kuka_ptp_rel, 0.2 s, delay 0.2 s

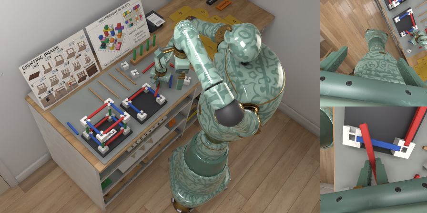R joints 41 57 -71 116 84 -96 15, 332 -263 95, 0 0 -100, 95 -32 0, 11. L joints 151 25 -101 84 -93 141 -172, 326 123 674, 0 0 -100, 0 -100 0, 110. Torso joints 495. Base. Camera 508 889 1612, -10 -55 -83, -100 5 9

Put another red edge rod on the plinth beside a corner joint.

R: PTP_REL {A1 2.75, A2 -7.02, A3 -1.35, A4 -3.22, A5 1.75, A6 -4.07, A7 12.59}
R: GRIP(0.0)
